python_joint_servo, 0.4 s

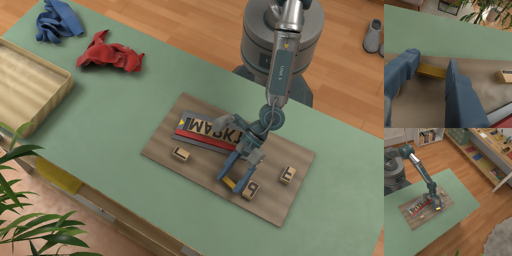R joints 1 45 87 -94 28 -66, 819 -132 40, 67 -48 -57, -57 -82 3, 51. Torso joints 39. Base. Camera 1297 -86 1221, -47 -13 -87, -20 98 -4
arm.servo_j([0.022, 0.781, 1.519, -1.635, 0.482, -1.160])
arm.gripper.move(0.051)
torso.move(0.039)
base.move(0.000, 0.000, 0.000)

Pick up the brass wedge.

arm.servo_j([0.021, 0.724, 1.527, -1.508, 0.522, -1.268])
arm.gripper.move(0.040)
